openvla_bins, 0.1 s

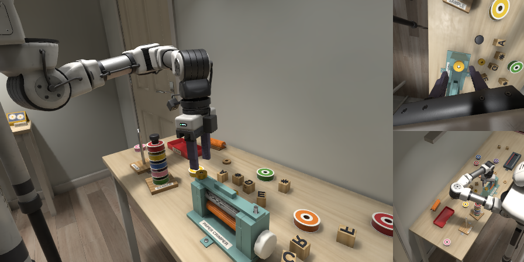R 10 71 523, 8 95 30, 51 -30 80, 49. Base. Camera 389, -8 -95 -32

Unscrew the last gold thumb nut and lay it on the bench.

128 128 128 128 128 128 114 128 128 128
